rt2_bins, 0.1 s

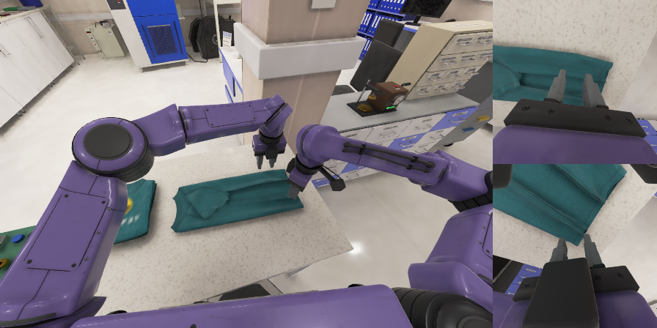R 391 -192 76, 0 0 -100, 73 -68 0, 34. L 497 -107 94, 4 1 -100, 7 -100 -1, 34. Base. Head -5 50. Camera 127 -7 540, 64 -6 -77, -9 -100 0

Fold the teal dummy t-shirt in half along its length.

0 126 128 128 128 129 115 162 129 121 125 127 129 129 163 128 128 128 128 128
